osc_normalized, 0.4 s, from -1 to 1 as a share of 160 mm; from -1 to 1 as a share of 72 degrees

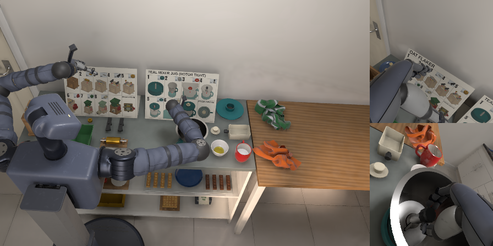R 460 -492 124, 0 -1 -100, -36 -93 1, 35, tips 16 22 125, 24 71 125, 6 72 125, -10 42 56, -22 42 51. L 569 26 450, 47 -59 -66, -67 -72 17, 96, tips 15 12 123, 21 -106 124, 4 -106 125, -13 -107 122, -28 -104 102. Base. Camera -535 -444 1460, 63 0 -78, 5 -100 5

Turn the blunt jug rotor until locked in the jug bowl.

[0.003, -0.002, -0.003, 0.000, 0.001, 0.279, 0.22, -0.005, -0.011, 0.000, 0.000, 0.008, 0.000, 0.000, 0.000, 0.000, 0.003, -0.010, 0.026, 0.000, -0.008, 0.025, 0.000, 0.000, 0.000, 0.000, 0.000, 0.000, -1.00, 0.000, 0.000, 0.000, 0.000, 0.000, 0.000, 0.000, 0.000, 0.000, 0.000, 0.000, 0.000, 0.000, 0.000, 0.000, 0.000, 0.000, 0.000]
